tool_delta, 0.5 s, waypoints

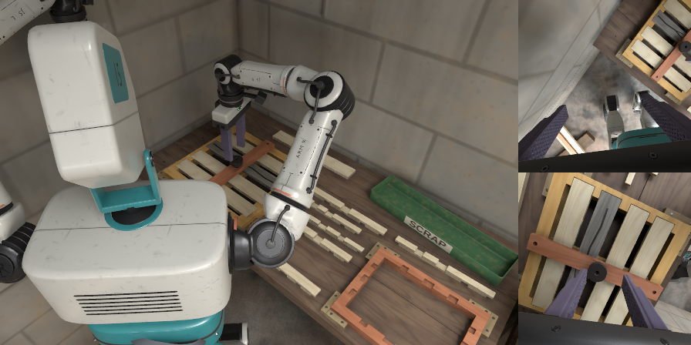R -78 729 866, 0 100 -1, -47 -1 -88, 60. L -392 493 790, 0 100 0, 100 0 4, 128. Base. Camera 858, -1 69 73, 100 1 0

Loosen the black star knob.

R493485524501499538500 L500500500 B500500500
